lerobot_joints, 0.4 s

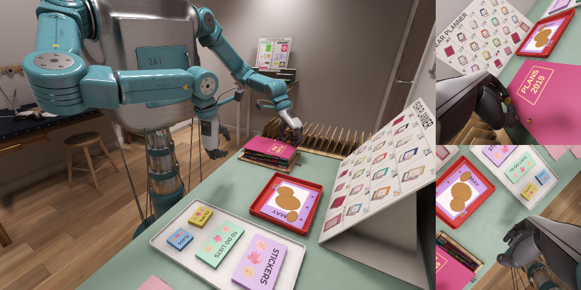R joints 67 27 -86 102 71 -74 154, 389 3 132, -15 77 -62, 12 -61 -79, 30, tips 15 24 125, 21 70 126, 4 69 126. L joints 14 45 -29 103 31 -54 23, 462 292 51, -1 -1 -100, -98 17 0, 10, tips 17 -29 106, 17 -65 108, 6 -43 74. Torso joints 388. Base. Camera 794 -447 427, -63 64 -44, 72 69 -2
{"right_j1.pos": 67.1, "right_j2.pos": 26.5, "right_j3.pos": -86.1, "right_j4.pos": 102.5, "right_j5.pos": 71.2, "right_j6.pos": -73.8, "right_j7.pos": 153.8, "right_grip.pos": 31, "right_thumb_x.pos": 14.7, "right_thumb_y.pos": 24.5, "right_thumb_z.pos": 124.5, "right_index_x.pos": 21.3, "right_index_y.pos": 69.5, "right_index_z.pos": 126.0, "right_middle_x.pos": 3.9, "right_middle_y.pos": 69.4, "right_middle_z.pos": 125.6, "left_j1.pos": 14.3, "left_j2.pos": 44.8, "left_j3.pos": -28.5, "left_j4.pos": 102.6, "left_j5.pos": 30.6, "left_j6.pos": -54.4, "left_j7.pos": 23.5, "left_grip.pos": 11, "left_thumb_x.pos": 17.2, "left_thumb_y.pos": -28.7, "left_thumb_z.pos": 106.2, "left_index_x.pos": 17.5, "left_index_y.pos": -64.8, "left_index_z.pos": 107.9, "left_middle_x.pos": 6.2, "left_middle_y.pos": -43.2, "left_middle_z.pos": 73.8, "t1.pos": 387.5, "forward.pos": 0.0, "left.pos": 0.0, "turn_left.pos": 0.0}

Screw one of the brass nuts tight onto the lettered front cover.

{"right_j1.pos": 67.0, "right_j2.pos": 26.5, "right_j3.pos": -86.1, "right_j4.pos": 102.4, "right_j5.pos": 71.2, "right_j6.pos": -73.7, "right_j7.pos": 153.8, "right_grip.pos": 31, "right_thumb_x.pos": 14.8, "right_thumb_y.pos": 24.4, "right_thumb_z.pos": 124.5, "right_index_x.pos": 21.3, "right_index_y.pos": 69.5, "right_index_z.pos": 126.1, "right_middle_x.pos": 3.9, "right_middle_y.pos": 69.5, "right_middle_z.pos": 125.6, "left_j1.pos": 13.4, "left_j2.pos": 21.9, "left_j3.pos": -21.9, "left_j4.pos": 102.8, "left_j5.pos": -9.6, "left_j6.pos": -87.3, "left_j7.pos": 64.9, "left_grip.pos": 7, "left_thumb_x.pos": 17.1, "left_thumb_y.pos": -28.0, "left_thumb_z.pos": 106.3, "left_index_x.pos": 18.2, "left_index_y.pos": -57.2, "left_index_z.pos": 108.0, "left_middle_x.pos": 6.2, "left_middle_y.pos": -43.3, "left_middle_z.pos": 74.0, "t1.pos": 387.5, "forward.pos": 0.0, "left.pos": 0.0, "turn_left.pos": 0.0}
